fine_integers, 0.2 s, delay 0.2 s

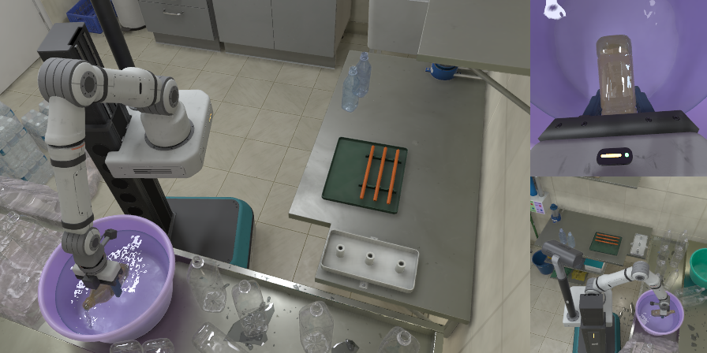R -26 -519 798, -2 -13 -99, 99 -16 0, 50. Camera 526 -988 1892, -10 62 -78, 99 7 -8
-2607,-51918,79836,23204,19780,-1600,4981

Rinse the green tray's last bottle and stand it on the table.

-2522,-51741,90003,20261,17259,-6563,4621
